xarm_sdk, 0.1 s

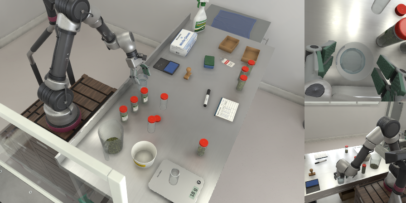R 482 353 82, 47 -8 -88, -17 -98 0, 84. Camera 1052 -583 1154, -30 57 -76, 86 50 3
arm.set_servo_cartesian([482.0, 352.8, 82.4, 179.8, -28.3, -10.0])
arm.set_gripper_position(638)

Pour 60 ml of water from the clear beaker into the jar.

arm.set_servo_cartesian([482.2, 353.2, 82.6, 179.7, -28.2, -9.9])
arm.set_gripper_position(478)
